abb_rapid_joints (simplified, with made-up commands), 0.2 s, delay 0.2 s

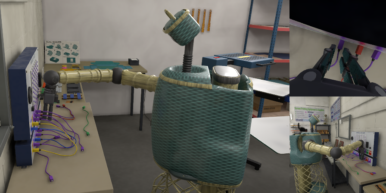R joints 87 36 97 95 -96 -89 33, 823 -104 59, 12 6 -99, 41 -91 0, 24. Torso joints 550. Base. Camera 46 1353 694, 14 -95 -30, -99 -16 5
MoveAbsJ [87.3,36.5,97.2,94.6,-96.1,-89.2,33.3], v10, fine, tool0;
g_MoveTo 23.7;
Set_torso [550.0];
Set_base [0.0,0.0,0.0];

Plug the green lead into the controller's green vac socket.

MoveAbsJ [87.8,37.4,97.9,96.1,-95.5,-90.2,33.9], v60, fine, tool0;
Set_torso [546.4];
